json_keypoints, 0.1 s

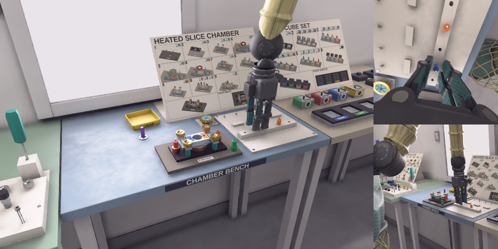R 473 -453 45, 0 0 -100, -73 68 0, 24. Base. Camera 298 285 440, 44 -76 -48, -87 -49 -2
{"arm": {"points": [473.0, -453.3, 165.1, 489.4, -468.4, 45.1, 456.8, -438.1, 45.1]}, "base": [0.0, 0.0, 0.000]}

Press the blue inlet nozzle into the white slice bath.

{"arm": {"points": [472.4, -452.0, 164.2, 489.1, -467.3, 44.3, 456.5, -437.0, 44.2]}, "base": [0.0, 0.1, 0.000]}
